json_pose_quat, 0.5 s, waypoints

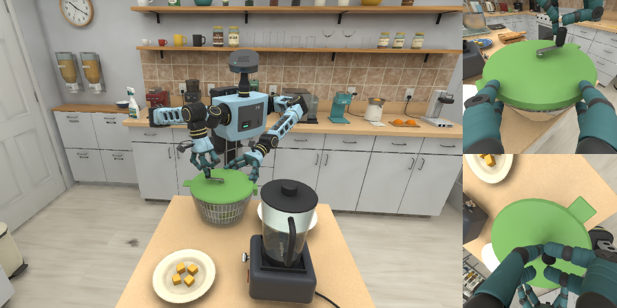R 398 -499 191, 24 3 -97, -97 4 -24, 0, tips 1 2 132, 19 13 105, -19 12 105, -19 -13 106. L 413 -350 132, 13 -90 -41, -99 -14 0, 112, tips 19 65 131, 19 -67 131, -19 -66 131, -19 66 131. Camera 1055 -938 628, -69 59 -42, 64 77 1
{"right": {"position": [0.398, -0.499, 0.191], "rotation": [0.100, -0.688, 0.715, -0.073], "gripper": 0.000, "thumb": [0.001, 0.002, 0.132], "index": [0.019, 0.013, 0.105], "middle": [-0.019, 0.012, 0.105], "ring": [-0.019, -0.013, 0.106]}, "left": {"position": [0.413, -0.350, 0.132], "rotation": [0.356, 0.635, -0.550, 0.409], "gripper": 0.112, "thumb": [0.019, 0.065, 0.131], "index": [0.019, -0.067, 0.131], "middle": [-0.019, -0.066, 0.131], "ring": [-0.019, 0.066, 0.131]}}

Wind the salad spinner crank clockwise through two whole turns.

{"right": {"position": [0.372, -0.455, 0.190], "rotation": [0.098, -0.689, 0.715, -0.069], "thumb": [0.001, 0.003, 0.132], "index": [0.019, 0.013, 0.106], "middle": [-0.019, 0.013, 0.106]}, "left": {"position": [0.412, -0.352, 0.126], "rotation": [0.354, 0.637, -0.552, 0.405], "thumb": [0.016, 0.063, 0.132], "index": [0.019, -0.068, 0.130], "middle": [-0.019, -0.058, 0.134]}}
